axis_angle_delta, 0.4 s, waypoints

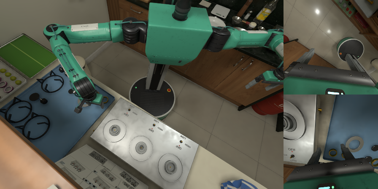R 449 -422 119, 0 0 -100, -14 -99 0, 68. L 312 504 245, 0 0 -100, 0 -100 0, 110. Base. Camera 726 -187 833, -46 4 -89, -6 100 7

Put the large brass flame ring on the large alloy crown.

right position: -10.3 -10.0 -2.5; rotation: 0.04 0.00 1.00 5.9
left position: 0.0 0.0 0.0
base: 0.0 0.0 0.0
